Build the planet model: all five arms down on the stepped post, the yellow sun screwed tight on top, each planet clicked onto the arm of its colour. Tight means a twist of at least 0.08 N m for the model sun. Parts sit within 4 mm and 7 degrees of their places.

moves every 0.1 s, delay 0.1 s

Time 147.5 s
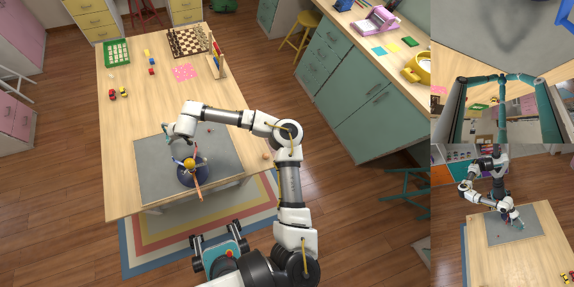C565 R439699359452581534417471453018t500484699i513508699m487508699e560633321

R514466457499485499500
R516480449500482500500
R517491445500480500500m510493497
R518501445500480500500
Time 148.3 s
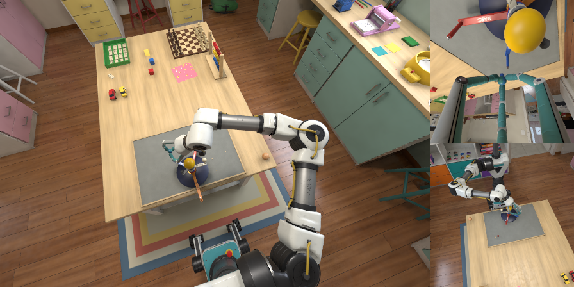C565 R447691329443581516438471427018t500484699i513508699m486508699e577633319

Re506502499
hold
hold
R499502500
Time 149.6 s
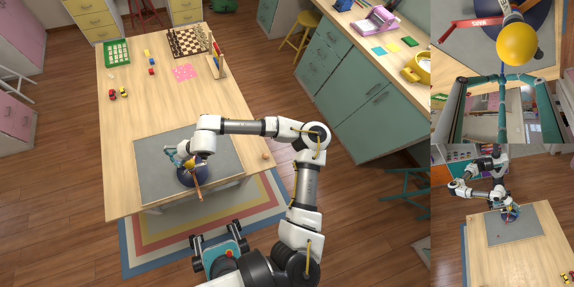C565 R447695327440578517441472425018t500484699i513508698m486508699e578634318

R498509501
R498509501
R498510501i492494497
R498510501
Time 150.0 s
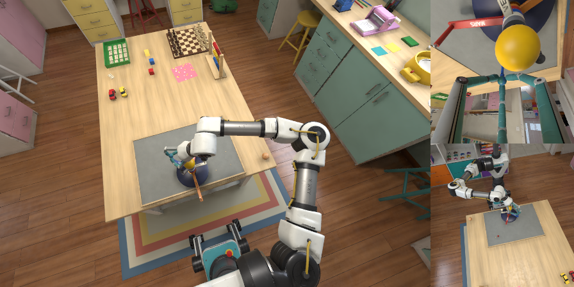C565 R447697327440578518441471424018t500484699i513508698m486508699e578636319

R499505501t500509497i491493497m512492495
R500500501i490493497m514491495
R501497501t500511497i489492496m516490494
R501496501t500511496i488491495
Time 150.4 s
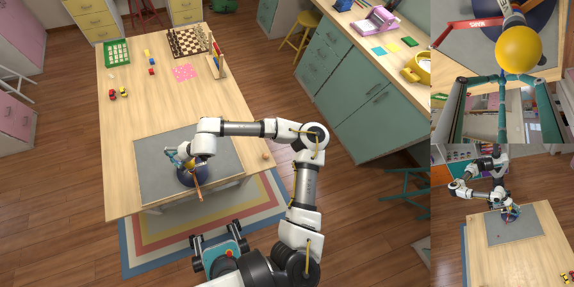C565 R447697327440578518441472425018t500485699i513508699m486508699e579636319

R500496501
R500497501t500509497i490493496m513492495
Rt500507498i493494497m511493496
hold
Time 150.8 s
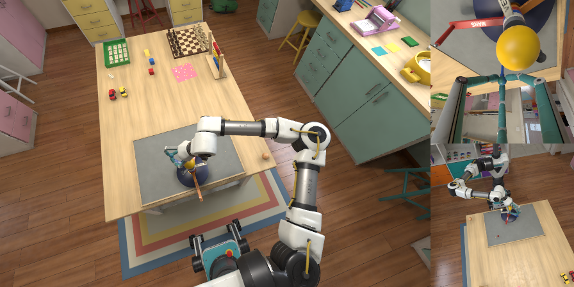C565 R448696327440578518441472425018t500484699i513508699m486508699e579635319

hold
Ri492494497
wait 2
R498503500t500504499i496497499m505497498
R498504499t500501500i500500501m500500501
Rt500499500i501500500m499500500
R498501500t500498500i501501500m499500500
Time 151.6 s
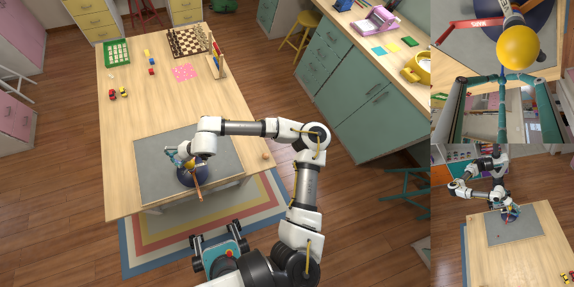C565 R447696327440578518441472425021t500483699i514508700m485509700e579635319

R500490502t500498500i502501499m499501499
R502477505500502499500t500498500i503501500m498501500
R511466514499505499500t500498500m498501500
R520463523498509498500i502501500m498501500
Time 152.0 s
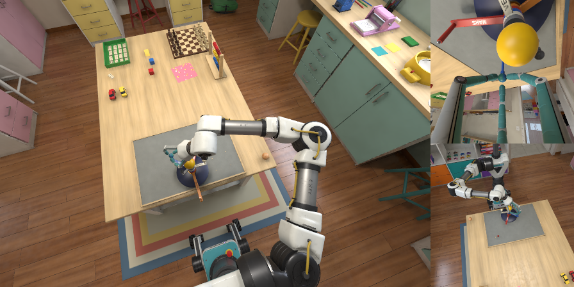C565 R449690328441578519439472426026t500480699i517509699m483509699e580633318

R530470534498513498500t500499500m498501500e523484489
R536480541498516498500t500499500i501501500e526487488
R541491546497518498500m499501500e527492488
R542497548498518498500t500499500
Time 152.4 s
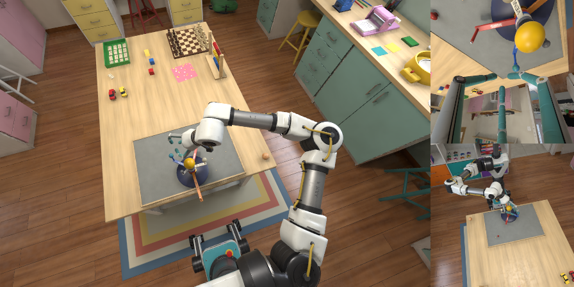C565 R460681340446580526428471437029t500479699i518510699m481511699e587628314

R543502549498519498500
R543506548499519498500
R542512547499519499500
R540520545500518500500
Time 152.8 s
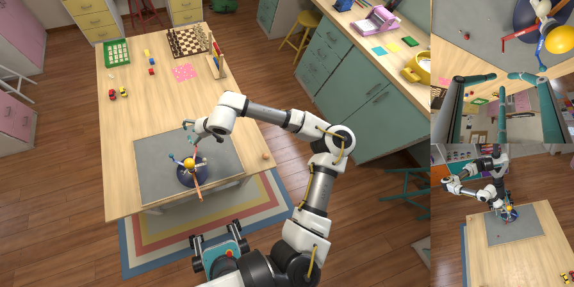C565 R473682355453581534417471452030t500478699i518510699m481511699e594629311

R537532542500516500500e522511492
R532542537500514500500
R526551530500512500500
R520557524500510500500
